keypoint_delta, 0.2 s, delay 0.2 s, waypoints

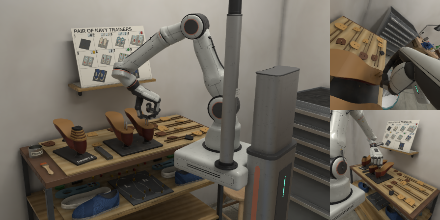R -81 566 1710, -1 100 1, 95 0 33, 0, tips 24 55 155, 26 75 157, 9 64 90, -14 61 80, -31 59 73. Base. Camera 717, 0 29 96, 100 0 0

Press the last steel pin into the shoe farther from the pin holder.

R500512500501500499501500499t505527484i506474482m500500499r499501499l501500500 B500500500
